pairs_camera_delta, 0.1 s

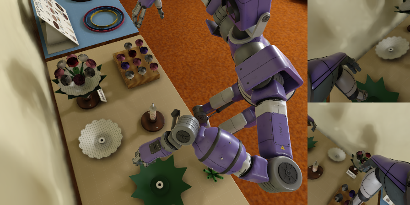R -15 -342 933, 0 57 82, -86 42 -29, 96, tips 15 -12 123, 21 106 124, 4 106 125, -13 107 122. L -12 198 804, 0 56 83, 97 -21 15, 57, tips 15 -13 124, 24 -84 126, 6 -86 125, -10 -40 65. Base. Camera 984, 0 -56 -83

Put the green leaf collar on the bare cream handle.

R: position x=+14 y=-43 z=+21 rotation rx=+0.5 ry=-3.4 rz=-4.9 | L: position x=+14 y=+43 z=+31 rotation rx=+0.0 ry=-0.9 rz=-1.4 grip=+5 thumb thumb_x=+0 thumb_y=+4 thumb_z=+0 index index_x=+0 index_y=-1 index_z=+0 middle middle_x=+0 middle_y=+0 middle_z=+0 ring ring_x=+0 ring_y=+0 ring_z=+1 | base forward=+0 left=+0 turn_left=+0.0
